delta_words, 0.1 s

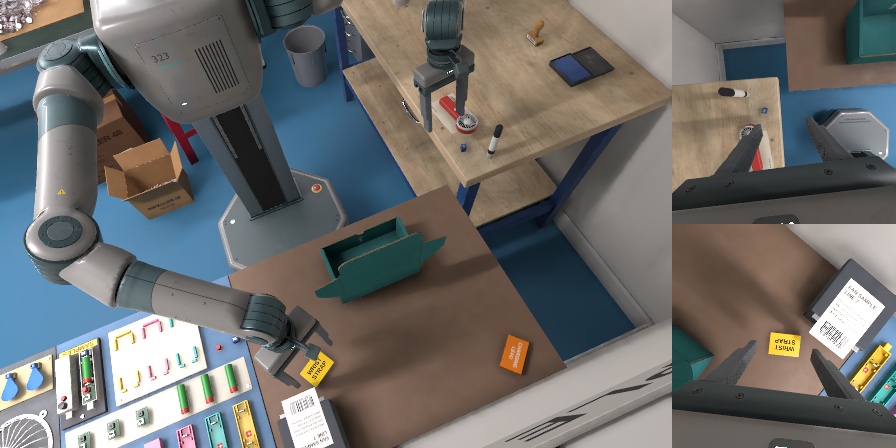R -170 929 148, 16 98 -12, -63 1 -78, 101. L 174 809 708, 10 99 -10, -90 5 -44, 81. Base. Camera 999, -11 88 46, 99 12 0

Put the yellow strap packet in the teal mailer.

R right 2 near 2 tipnear 1 L right 40 up 7 away 75 tipaway 1 ccw 1 tipright 3 open 3 B500500500
